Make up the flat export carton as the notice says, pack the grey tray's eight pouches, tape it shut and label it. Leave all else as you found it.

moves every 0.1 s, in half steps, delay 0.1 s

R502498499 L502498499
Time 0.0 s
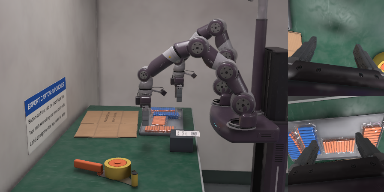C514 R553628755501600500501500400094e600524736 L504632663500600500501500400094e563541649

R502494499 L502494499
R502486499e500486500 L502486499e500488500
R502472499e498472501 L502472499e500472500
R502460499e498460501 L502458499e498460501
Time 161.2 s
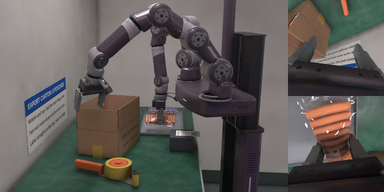C514 R526648721500600500493500400060e525524722 L446597601476591535418501442094e516506590

R503392487500450498500
R502392483501440498500
R504414484499448496500
R506440490499464496500
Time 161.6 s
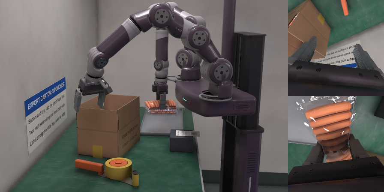C514 R526627718500600500528500404060e534503712 L446597601476591535418501442094e516506590

R501456489498472499500
R500460492498476499500
R505460495498476499500
R507460494498476499500
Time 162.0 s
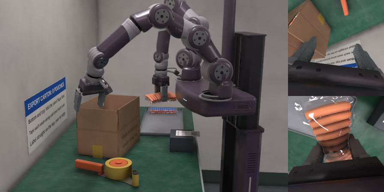C514 R526617716502600500546499411060e541494706 L446597601476591535418501442094e516506590

R501444489498468500500
R497416478494448501500
R487404466490434501500
R472412455490430502500
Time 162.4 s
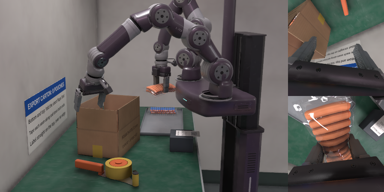C514 R526603713502600497570497429060e552487698 L446596601476591535418501442094e517506590

R456428447489428505500
R441444439489428507500
R429460431490428509500
R419474424492428510500
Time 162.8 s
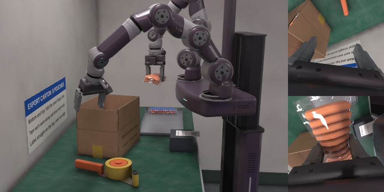C514 R516590702501600492596497473060e561482692 L446596601476591535418500442094e516506590

R410484420495430512500e440494507 Le500502500
R407492418498430515500
R405498419501428514500
R406502421506428515500
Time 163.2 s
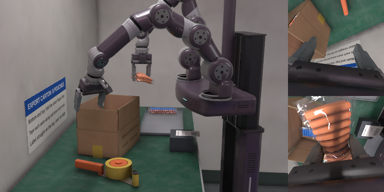C514 R497587686498600490597504523060e550481693 L446596601476591535418500442094e517507590

R406506423510428514500
R407516425513430511500
R405526425517434508500
R403534427520436507500
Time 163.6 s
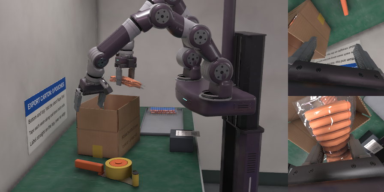C514 R478589671495600497573505568060e533485687 L446596601476591535418500442094e517506590

R404536429518440508500
R405536427510444506500
R428526442501458504500
R464512470
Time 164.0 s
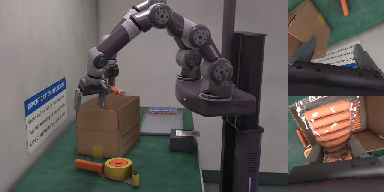C514 R458597656492600505539498592060e516496676 L446597600476591535418500442094e517506590

R492502494499494504500
hold
hold
hold
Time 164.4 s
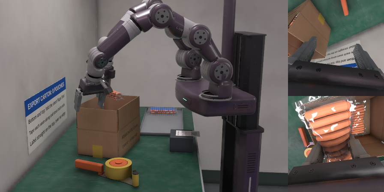C514 R456597654490599504533499594060e512498673 L446596601476591535418500442094e517506590

hold
R500526500
R502554501
R502572501
